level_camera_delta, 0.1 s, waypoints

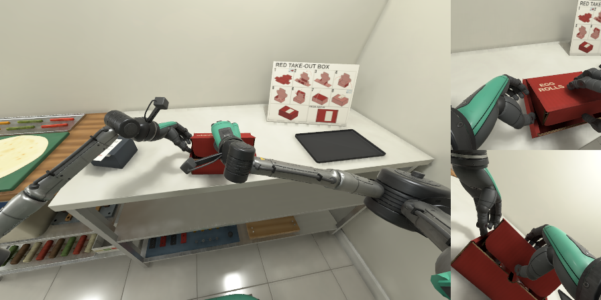R -13 322 400, -3 83 56, -23 -55 80, 53, tips 15 12 124, 21 81 125, 4 78 125, -12 73 122, -27 75 109. L -123 353 427, 61 79 3, 12 -6 -99, 43, tips 14 -18 124, 21 -76 125, 4 -76 126, -13 -77 122, -27 -79 110. Base. Head -8 35. Camera 446, 1 66 75, 100 -2 0

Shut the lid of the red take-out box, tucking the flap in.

R499511495496500500505t500498500i500503500m500503500r500504500l500504500 L499506501500498500501t495501500i499499500m500500500r500500500l500500500 B500501500
